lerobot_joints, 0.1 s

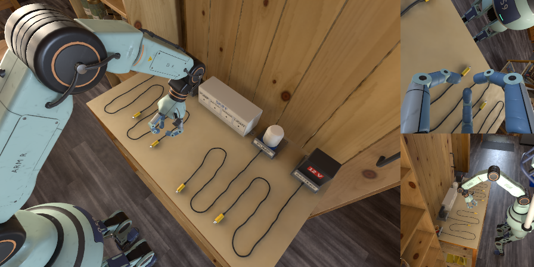R joints -5 41 85 4 79 -113, 423 58 932, -53 4 -85, -36 90 27, 26, tips 0 -21 133, 18 11 133, -18 11 133. Torso joints 285. Base. Camera 242 -315 1553, 38 37 -85, 72 -70 1
{"j1.pos": -4.7, "j2.pos": 40.7, "j3.pos": 85.4, "j4.pos": 4.4, "j5.pos": 78.6, "j6.pos": -113.0, "grip.pos": 18, "thumb_x.pos": 0.0, "thumb_y.pos": -20.9, "thumb_z.pos": 132.8, "index_x.pos": 17.9, "index_y.pos": 10.6, "index_z.pos": 132.6, "middle_x.pos": -17.9, "middle_y.pos": 10.7, "middle_z.pos": 132.6, "t1.pos": 284.9, "forward.pos": 0.0, "left.pos": 0.0, "turn_left.pos": 0.0}

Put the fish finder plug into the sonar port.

{"j1.pos": -6.2, "j2.pos": 44.3, "j3.pos": 82.8, "j4.pos": 4.8, "j5.pos": 79.2, "j6.pos": -112.6, "grip.pos": 18, "thumb_x.pos": 0.0, "thumb_y.pos": -20.8, "thumb_z.pos": 132.3, "index_x.pos": 18.4, "index_y.pos": 10.7, "index_z.pos": 133.5, "middle_x.pos": -18.4, "middle_y.pos": 10.7, "middle_z.pos": 133.4, "t1.pos": 284.9, "forward.pos": 0.0, "left.pos": 0.0, "turn_left.pos": 0.0}
